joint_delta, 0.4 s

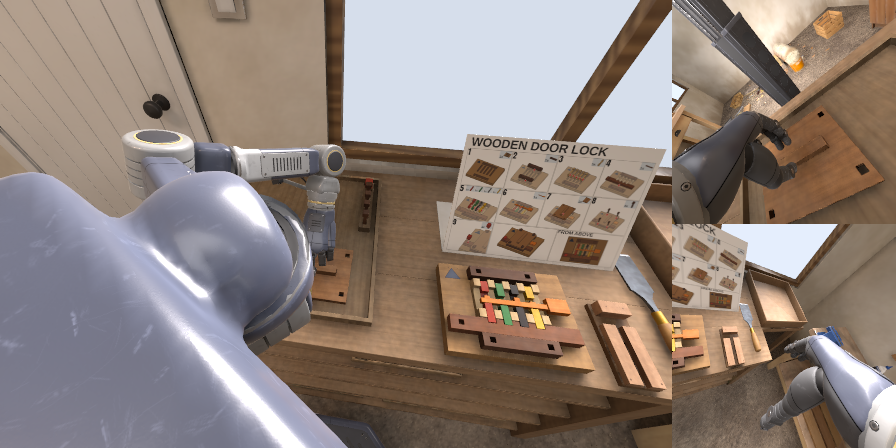R joints 50 85 -56 98 63 -97 37, 530 -239 330, 0 0 -100, 100 0 0, 96, tips 15 -12 123, 21 106 124, 4 106 125, -13 107 122, -28 104 102. L joints 88 81 -110 86 109 -98 -137, 258 406 60, -3 -3 -100, 71 70 -5, 27, tips 15 -26 124, 23 -68 125, 7 -68 125, -10 -40 66, -21 -39 59. Torso joints 606. Base. Head 54 49. Camera 79 63 643, 38 52 -76, 81 -59 0

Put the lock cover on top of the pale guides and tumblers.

Rt500500500 L498478487487479515494501t500500500i500500500m500500500r500500500l500500500 B500500500 E499500
